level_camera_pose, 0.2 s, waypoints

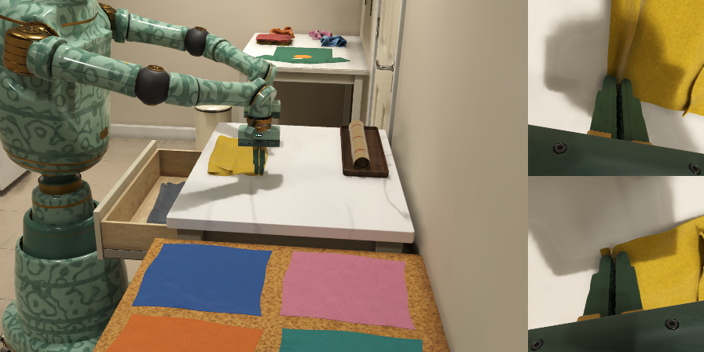R -2 617 1536, 1 100 0, -100 1 5, 3. L 5 617 1797, 1 100 0, -100 1 4, 2. Base. Camera 1461, 1 38 92, 100 -2 0
R499654634501600500400501505003 L501654699501600500400501504002 B500500500

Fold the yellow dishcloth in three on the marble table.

R499655634501600500400501504003 L500655699500600500400500504003
